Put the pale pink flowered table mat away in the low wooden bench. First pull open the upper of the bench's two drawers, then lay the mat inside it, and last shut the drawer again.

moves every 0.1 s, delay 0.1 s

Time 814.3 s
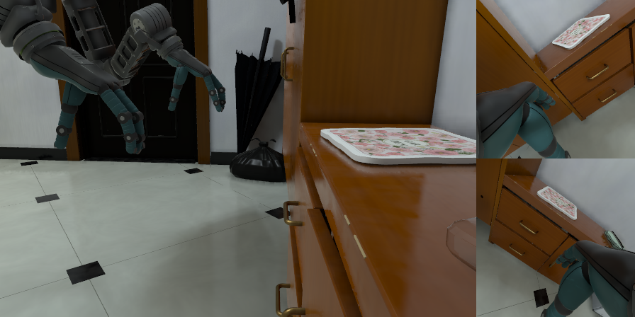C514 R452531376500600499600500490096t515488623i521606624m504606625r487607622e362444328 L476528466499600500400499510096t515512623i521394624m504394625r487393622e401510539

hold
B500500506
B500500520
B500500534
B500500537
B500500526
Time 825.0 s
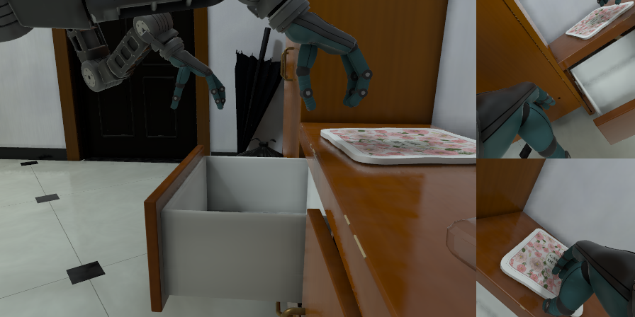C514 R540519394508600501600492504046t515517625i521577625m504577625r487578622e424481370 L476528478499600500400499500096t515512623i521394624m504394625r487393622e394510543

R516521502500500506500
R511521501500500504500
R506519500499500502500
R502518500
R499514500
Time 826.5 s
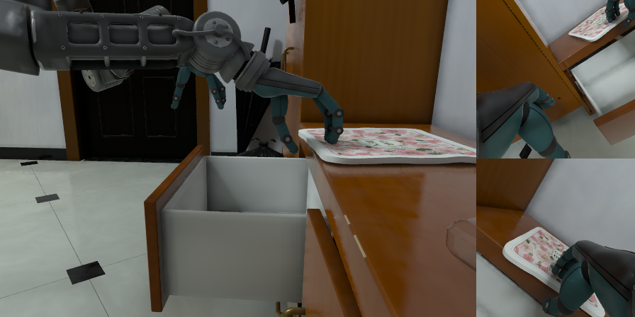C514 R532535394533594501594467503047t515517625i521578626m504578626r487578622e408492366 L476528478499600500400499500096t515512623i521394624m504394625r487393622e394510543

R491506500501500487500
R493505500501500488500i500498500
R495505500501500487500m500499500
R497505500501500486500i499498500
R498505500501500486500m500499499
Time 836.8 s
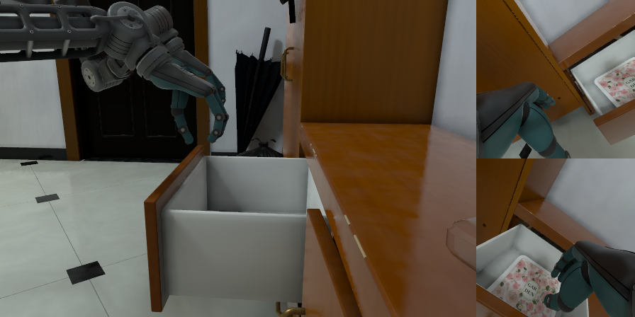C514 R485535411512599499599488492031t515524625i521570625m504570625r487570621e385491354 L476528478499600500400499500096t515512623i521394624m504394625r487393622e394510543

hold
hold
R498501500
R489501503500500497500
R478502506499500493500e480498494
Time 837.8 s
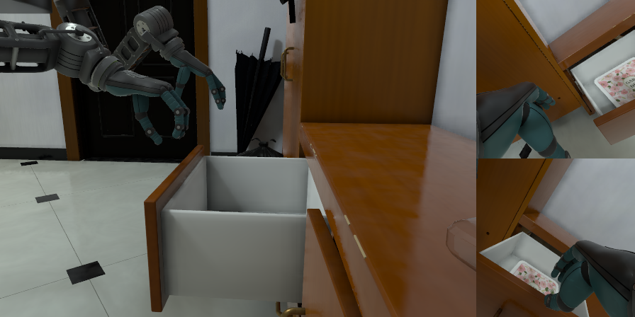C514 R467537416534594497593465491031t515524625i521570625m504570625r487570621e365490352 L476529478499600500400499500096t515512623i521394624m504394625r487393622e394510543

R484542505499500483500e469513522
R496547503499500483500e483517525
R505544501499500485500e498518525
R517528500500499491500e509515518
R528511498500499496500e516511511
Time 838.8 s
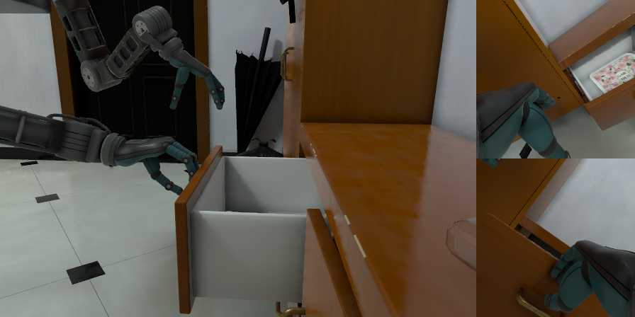C514 R480560417564576495576435493029t515524625i521570625m504567624r487570621e364503370 L475529478499600500400499500096t515512623i521394624m504394625r487393622e394510543

R552498496e535507513
R552498496m500506502e536505515
R552498496e537503516
R551498496e537501516
R548498496m499506501e536498516
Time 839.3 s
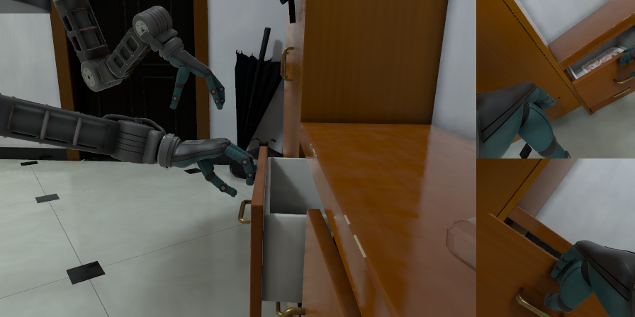C514 R507560414564577495576436493030t515524625i521570625m504568625r487570621e383506377 L475529478499600500400499500096t515512623i521394624m504394625r487393622e394510543

R540498497e531497514
R530499498m499507501e524497512
R521500498e518497509
R515500498e513497507
R509500499e507499504
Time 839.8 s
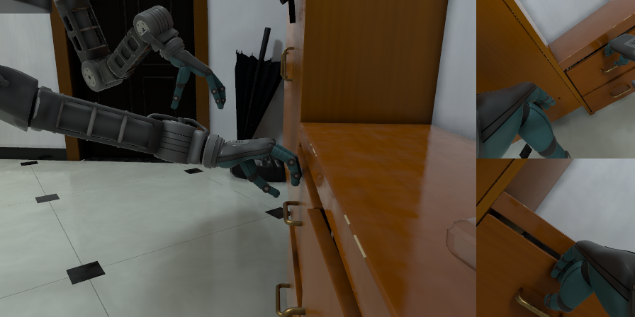C514 R526560412564577495576436493031t515524625i521570625m504570626r487570621e399505383 L476528478500600500400500500096t515512623i521394624m504394625r487393622e394510543

Rm500503500e503500501
hold
hold
R493496500500500501500t500488500i500511501m500517501r500512500
R481491501500500502500t500476500i500523501m500532500r500522500
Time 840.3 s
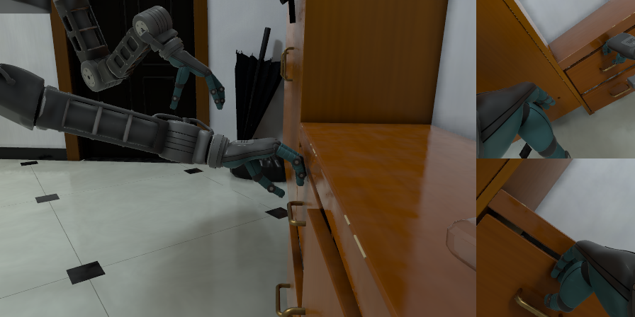C514 R527560412564576495576435493030t515524625i521570625m504569625r487570621e400505384 L475529478499600500400499500096t515512623i521394624m504394625r487393622e394510543

R467486502500500503500t500468499i500532499m501539497r500527502
R457483502500500504500t500476498i500524498m500523498r500521500
R454482502500500504500t500486498m500507500r500512499e470494471
R458483503500500504500m500498501r500508498e474491473
R468486503500500503500r500505499
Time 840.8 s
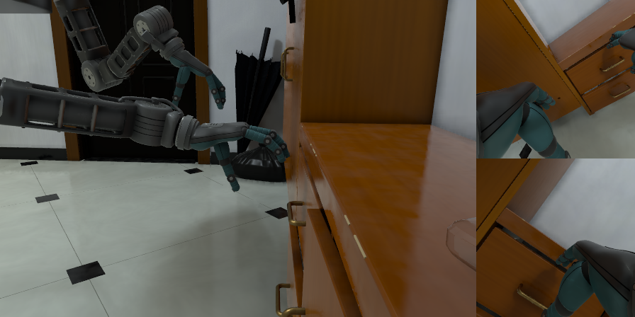C514 R510552414560580495579440492096t515489623i521605624m504609624r487602622e386504373 L476528478499600500400499500096t515512623i521394624m504394625r487393622e394510543

R479490502500500502500
R489495501
hold
hold
hold
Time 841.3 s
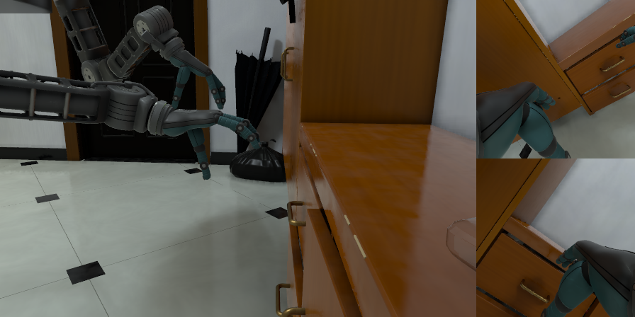C514 R499547415557582495581442492096t515487623i521606624m504607625r487607621e379502367 L476528478499600500400499500096t515512623i521394624m504394625r487393622e394510543

hold
hold
hold
hold
hold
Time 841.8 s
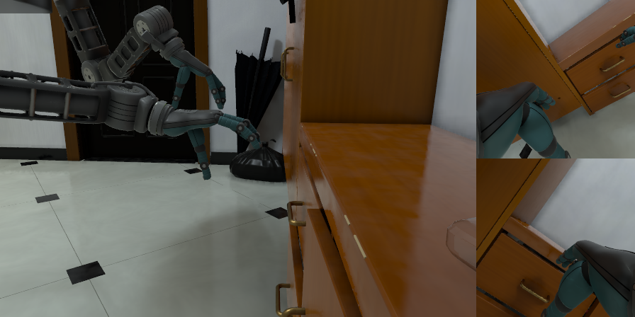C514 R499548415557582495581442492096t515487623i521606624m504607625r487607621e379502367 L476528478499600500400499500096t515512623i521394624m504394625r487393622e394510543

hold
hold
hold
hold
hold
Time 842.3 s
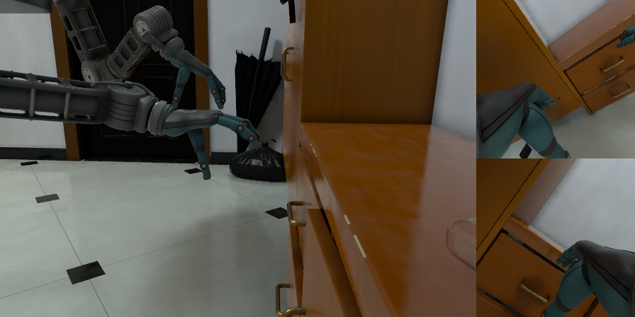C514 R499548415557582495581442492096t515487623i521606624m504607625r487607621e379502368 L476528478499600500400499500096t515512623i521394624m504394625r487393622e394510543

done
